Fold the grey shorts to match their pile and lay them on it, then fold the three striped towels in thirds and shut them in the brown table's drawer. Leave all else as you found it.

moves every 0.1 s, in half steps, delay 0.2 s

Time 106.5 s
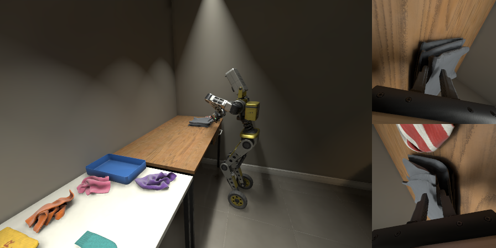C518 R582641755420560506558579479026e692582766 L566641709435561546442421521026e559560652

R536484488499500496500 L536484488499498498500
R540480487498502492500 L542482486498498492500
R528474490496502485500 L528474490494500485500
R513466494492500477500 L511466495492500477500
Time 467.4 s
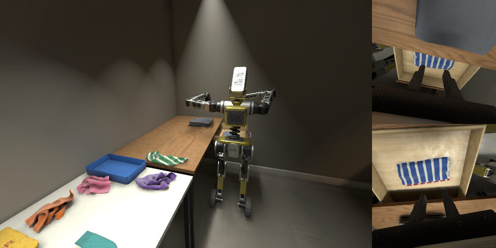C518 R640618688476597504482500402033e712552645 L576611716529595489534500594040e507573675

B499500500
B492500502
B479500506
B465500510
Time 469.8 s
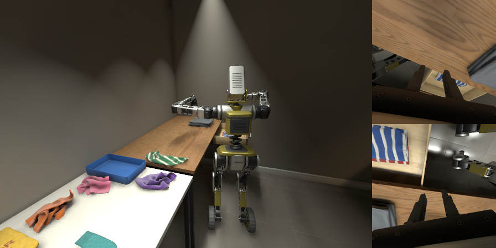C518 R597619642476597497513500401033e676552624 L527611649531595499504500600040e473573586

R498500499 L498500499 B493500569
B493499573
B493499576
B492499579
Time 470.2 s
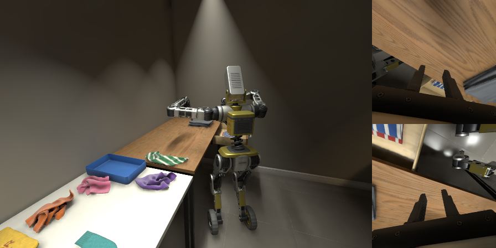C518 R580619638477597493530500405033e663552633 L510611633530595504487500599040e468573564

B492500581
B492500582
B492499583
B492499583
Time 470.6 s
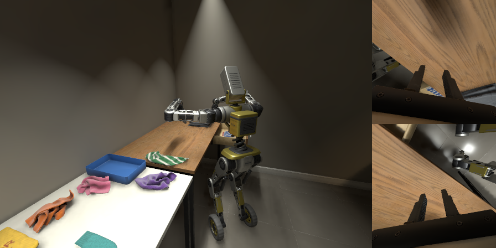C518 R559619627479597487552500415033e641552643 L492611606529595511463500593040e468573529

B492499582
B492500581
B492500580
B492500578
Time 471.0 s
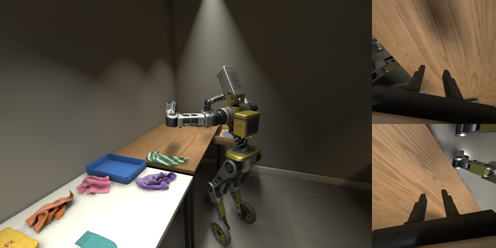C518 R540619611483597482572500430033e615552647 L481611574525595518441500581040e477573494

B492499575
B493499572
B493499568
B494500563
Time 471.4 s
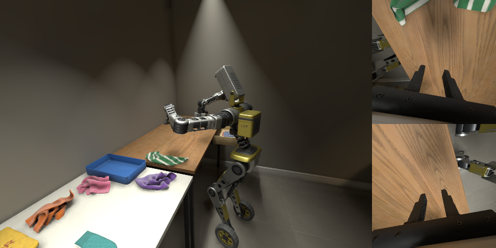C518 R525619590488597479588500452033e586552644 L478611538519595524422500562040e498573456

B494500558
B495500553
R501500502 L501500502 B495500548
B496500542
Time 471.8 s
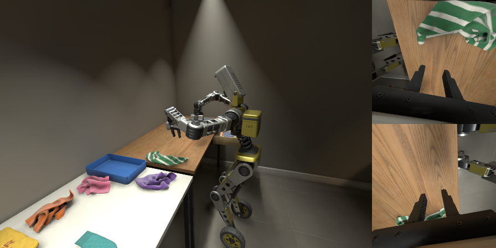C518 R519619572493597477595500469033e569552637 L482611512514595527411500546040e516573437

B497500535
B497500528
L499500502 B498500521
B499500515
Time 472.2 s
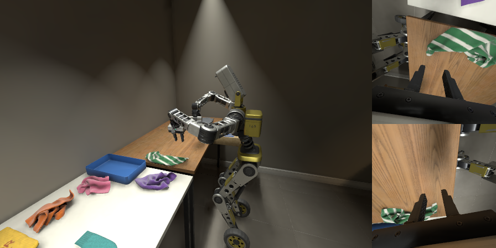C518 R516618562495597476598500480033e560552633 L487611498511595529407500536040e526573429

R501500502 B499500508
hold
hold
hold
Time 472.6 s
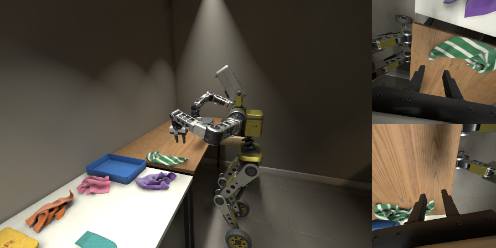C518 R516619558496597476599500485033e556552630 L489611493510595529405500532040e532573425

hold
hold
R505498511496500501506 L505512511496500501503
R509496526490502503500 L509524526492500502500
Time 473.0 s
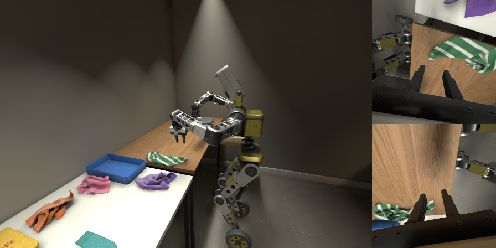C518 R516618558496597476599500485033e557552631 L489611493510595529405500532040e532573425

R516494541484504502500 L516536541488502503500
R520492550482504503500 L517546547485502506500
R523490554480504503500 L518550549483500507500
R523490554480504503500 L517548545483500505500
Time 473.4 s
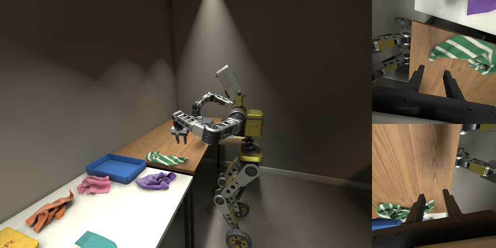C518 R518618563494595469599501483039e562554638 L491616498508597524405500532043e529573427

R523490554480504503500 L516548541483500505500
R523488552480504503500 L515548537483500507500
R524488549480506503500 L511544532483502507500
R526486549480506503500 L509544526483502507500
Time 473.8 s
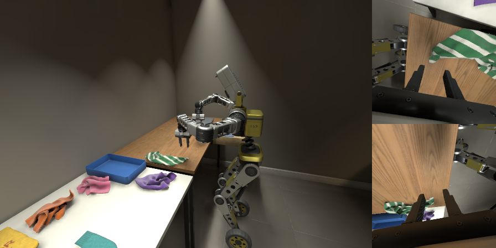C518 R523615575490589456598501480039e577560652 L495627508504599511405500532043e521574436

R526486549480504503500e577524531 L507544519483500507500e474502542
R525486547480504503500e575520523 L506542515483500505500
R523484547478504504500 L503540510487500504500
R525484545476506504500 L502542506490500503500
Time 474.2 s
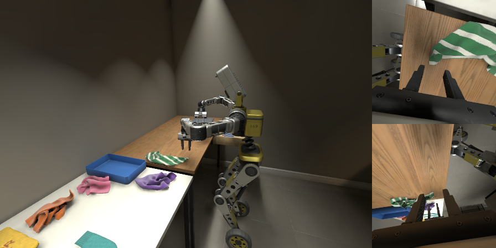C518 R529612586485581443597501476039e594566660 L497637514499600498406500533043e514575445

R526482543475506507500 L501540504493500504500
R528480542473506507500 L502538506493502504500
R530480541473506507500 L503538503494500502500
R528478540473506507500 L501534502494500502500
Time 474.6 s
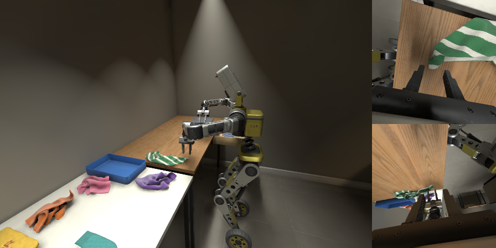C518 R535608597478567429596501471039e616574663 L498647516496599489406500533043e510579452

R523482531479506506500 L500528500494500502500
R518488522485504504500 L500520500496500501500
R509494510 L500510500
hold
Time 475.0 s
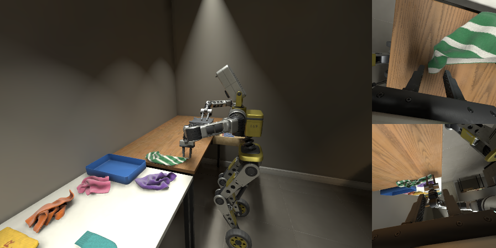C518 R541604604471552419594500467039e629576662 L498654516495599484406500533043e509582456

hold
R500500500 L500500500
hold
L500502500
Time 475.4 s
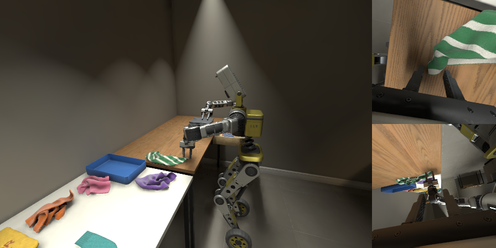C518 R542603605471550418594500467039e629576662 L498655516494599484406500533043e509582456

hold
L500504500
L500504500
hold
hold
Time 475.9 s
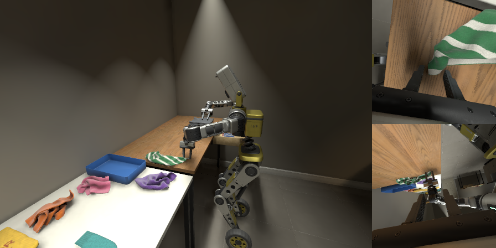C518 R542603605471550418594500467039e629576662 L498655516494599484406500533043e509582456

hold
hold
L500502500
hold
L500504500
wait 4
L500502500500500500460
L500502500500500500460
L500502500500500500471
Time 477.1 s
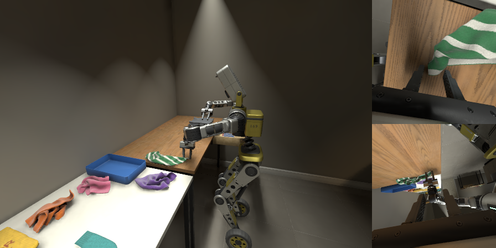C518 R542603605471550418594500467039e629576662 L498655516494599484406500533042e509582456

hold
hold
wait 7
L496486499
L489468499502500499500
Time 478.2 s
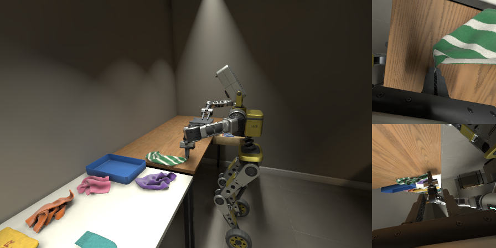C518 R542603605471550418594500467039e629576662 L498655516494599484406500533003e509582456

L484446500506500498500
L481432499505500496500
L479426500505500496500
L480426501506500498500
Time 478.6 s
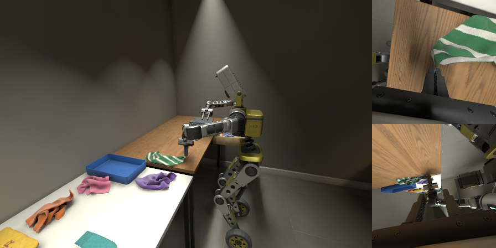C518 R542603605471550418594500467039e629576662 L495647516495599486406500533003e510580454

L480426501504500499500
L480424501504500499500
L480424503504502501500
L480426503505502503500
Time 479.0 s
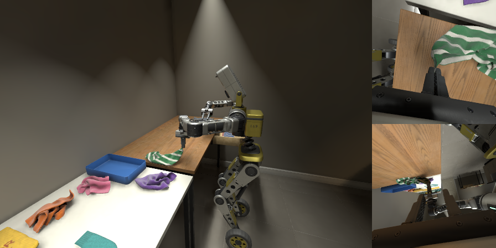C518 R542603605471550418594500467039e629576662 L491630516496599490406500533003e511573452

L478426504505502505500e504464501
L476426504506504507500
L475424507507504509500
L475424507507504509500
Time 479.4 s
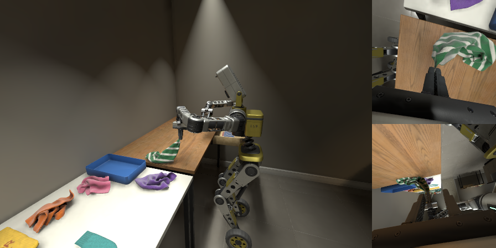C518 R542603605471550418594500467039e629576662 L486614517494600495406496535003e511567452

L475424507505504509500
L477426506505504509500
L476426504507504509500
L478424504507504509500
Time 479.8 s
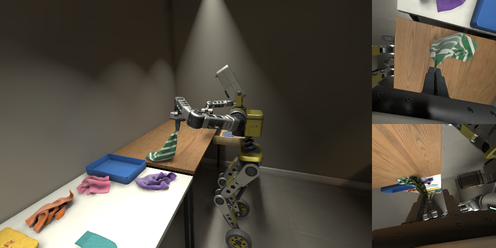C518 R542603605471550418594500467039e629576662 L481597518487599499408488538003e512560453

L481424505505504509500
L483424507505502509500e508464512
L487424506507502509500e515454508
L492422502507504509500e518454505
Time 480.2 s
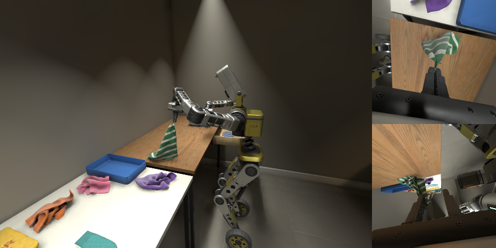C518 R542603605471550418594500467039e629576662 L476578520480598505410480539003e513552456

L494422502505506511500e517458508
L497420503505506511500e521454509
L502414506507504511500e522454511
L504410507507504511500e525452514
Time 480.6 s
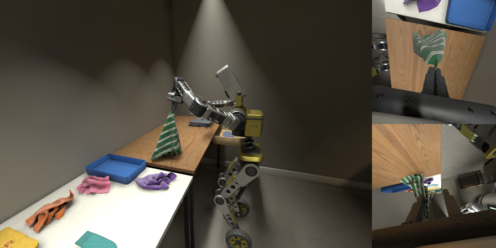C518 R542603605471550418594500467039e629576662 L474563520475596509413473542003e516545458

L507410509505506511500e528452517
L509410510506506513500e525456522
L511414511506506513500e521464523
L513418511507506511500e525462522
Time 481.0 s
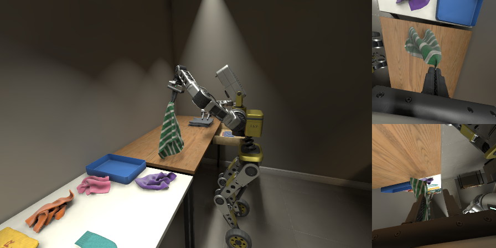C518 R542603605471550418594500467039e629576662 L476543522467593515417464543003e521534461

L514428513507506511500e530460519
L516438514505506511500
L521452517505506509500
L526462520506506507500
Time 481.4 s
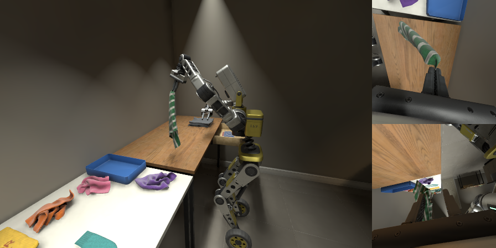C518 R542603605471550418594500467039e629576662 L479526525461589522423455545003e527525466

L540470526505508503500
L555474535502510499500
L568480543501512498500
L573484546501510498500
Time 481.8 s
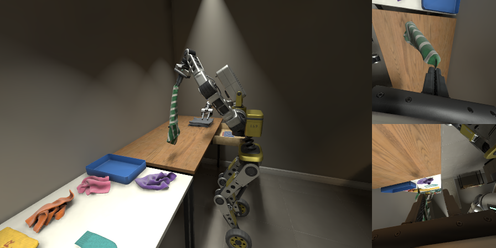C518 R542603605471550418594500467039e629576662 L488517531459587527427451548003e531521469

L563490539501508498500
L545496529501506498500
L523500516
L507500504
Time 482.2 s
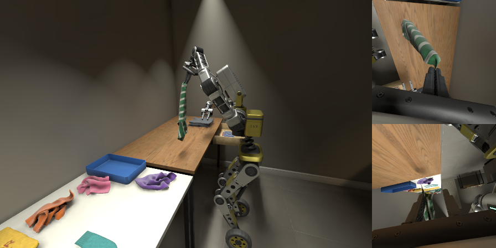C518 R542603605471550418594500467039e629576662 L501515538462588530430452552003e534518472

hold
hold
hold
hold
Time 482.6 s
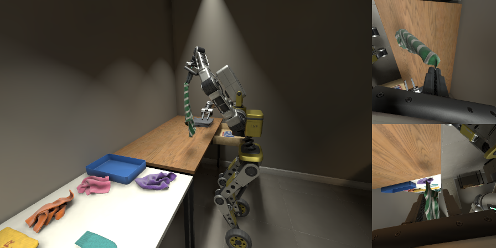C518 R542603605471550418594500467039e629576662 L503515539463588531430452552003e534518473

hold
hold
hold
hold
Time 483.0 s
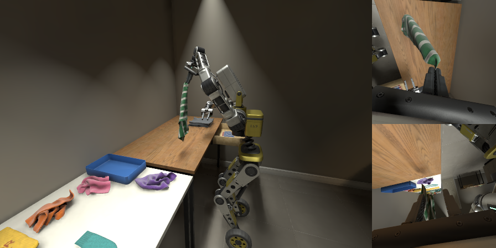C518 R542603605471550418594500467039e629576662 L502515539463588531430452552003e534518473

hold
hold
hold
hold
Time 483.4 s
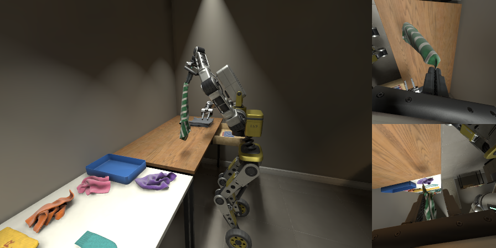C518 R542603605471550418594500467039e629576662 L502515539463588531430452552003e534518473

hold
hold
hold
hold
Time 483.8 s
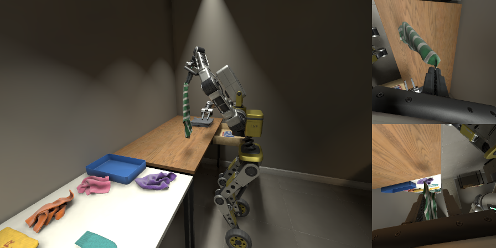C518 R542603605471550418594500467039e629576662 L502515539463588531430452552003e534518473

hold
hold
hold
hold
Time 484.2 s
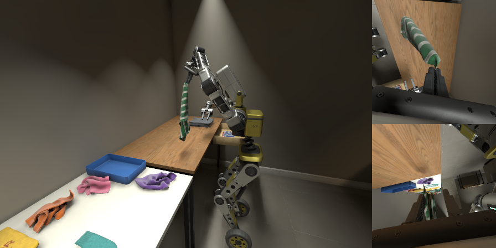C518 R542603605471550418594500467039e629576662 L502515539463588531430452552003e534518473

hold
hold
hold
hold
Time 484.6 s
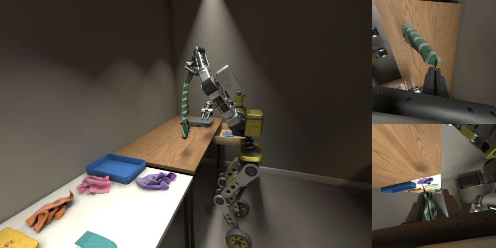C518 R542603605471550418594500467039e629576662 L502515539463588531430452552003e534518473

hold
hold
hold
hold
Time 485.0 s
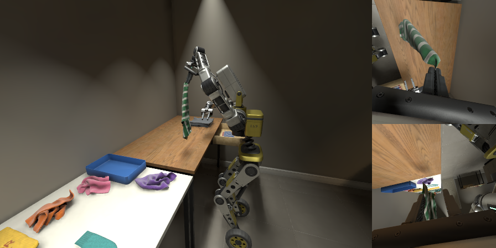C518 R542603605471550418594500467039e629576662 L502515539463588531430452552003e534518473

hold
hold
hold
hold
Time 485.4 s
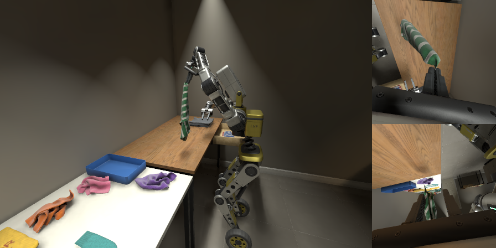C518 R542603605471550418594500467039e629576662 L502515539463588531430452552003e534518473

hold
hold
hold
hold
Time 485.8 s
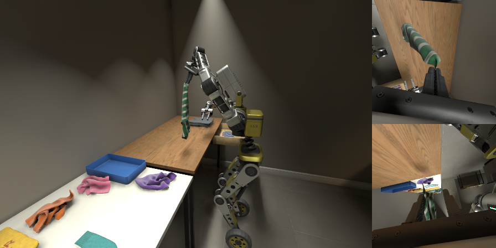C518 R542603605471550418594500467039e629576662 L502515539463588531430452552003e534518473

hold
hold
hold
hold
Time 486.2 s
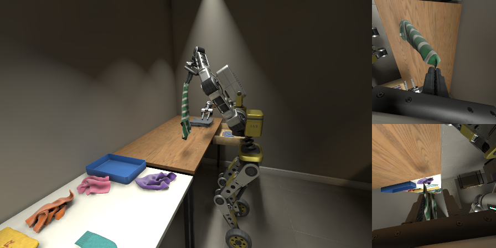C518 R542603605471550418594500467039e629576662 L502515539463588531430452552003e534518473

hold
hold
hold
hold
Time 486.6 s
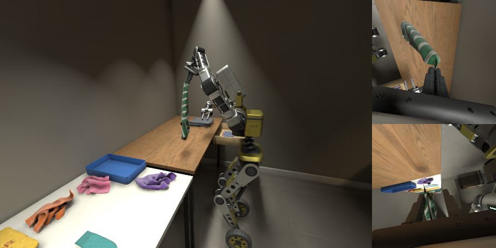C518 R542603605471550418594500467039e629576662 L502515539463588531430452552003e534518473

hold
hold
hold
hold
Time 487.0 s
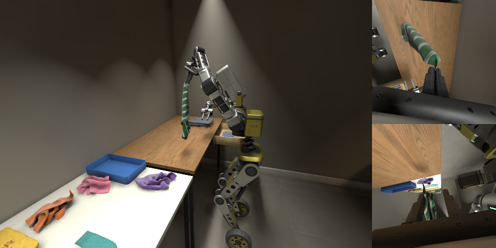C518 R542603605471550418594500467039e629576662 L502515539463588531430452552003e534518473

hold
hold
hold
hold
